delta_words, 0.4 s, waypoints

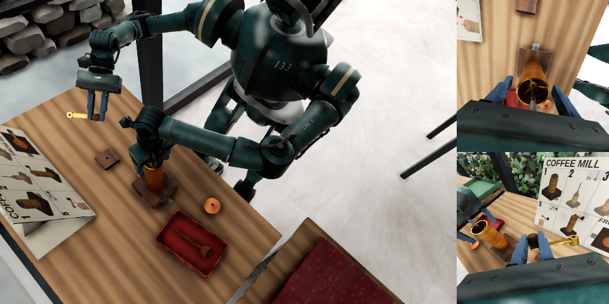R -249 752 523, -3 56 -83, -100 -1 3, 20. L -80 811 417, 0 100 0, 73 0 69, 80. Base. Camera 1754, 15 85 50, 99 -17 0

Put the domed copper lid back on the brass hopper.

R right 0 close 20 L right 6 up 42 near 3 tipaway 1 ccw 1 tipleft 1
